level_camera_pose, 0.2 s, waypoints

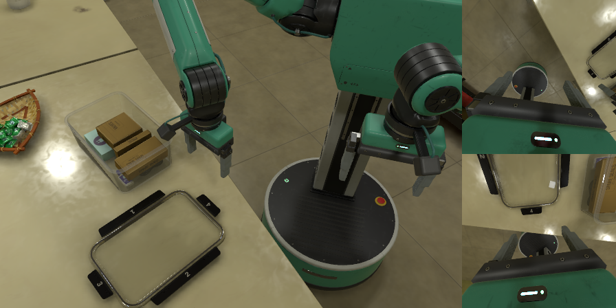R -42 653 567, 0 100 1, -74 -1 68, 94. L 259 506 398, 0 100 0, -96 0 27, 110. Camera 799, 1 75 67, 100 -1 0
R489663392500600501426499568094 L565627349500600500404500527110

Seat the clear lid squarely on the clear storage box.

R490676387500600501431500572094
